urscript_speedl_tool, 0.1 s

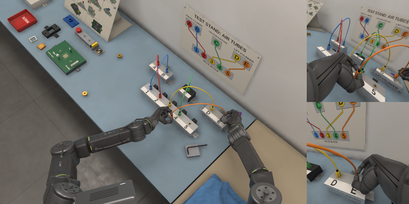R 309 1165 621, -46 73 50, 73 0 68, 0, tips 15 30 90, 16 46 91, 6 37 60, -8 33 54, -18 33 48. L 76 1148 610, 89 46 5, 5 0 -100, 3, tips 15 -28 90, 15 -50 91, 5 -38 54, -9 -35 49, -18 -34 44. Base. Camera 1235, -1 86 51, 100 1 0

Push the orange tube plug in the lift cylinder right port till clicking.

speedl(in_tool([-0.015, 0.000, 0.022, 0.00, 0.00, 0.00]), a=5) # right
rq_move(255) # right
set_thumb([0.000, 0.000, 0.000]) # right
set_index([0.000, 0.000, 0.000]) # right
set_middle([0.000, 0.000, 0.000]) # right
set_ring([0.000, 0.000, 0.000]) # right
set_little([-0.001, 0.010, -0.016]) # right
speedl(in_tool([0.000, 0.000, 0.000, 0.00, 0.00, 0.00]), a=5) # left
rq_move(255) # left
set_thumb([0.000, 0.000, 0.000]) # left
set_index([0.000, 0.000, 0.000]) # left
set_middle([0.000, 0.000, 0.000]) # left
set_ring([0.000, 0.000, 0.000]) # left
set_little([0.000, 0.000, 0.000]) # left
set_base([0.000, 0.000, 0.00])
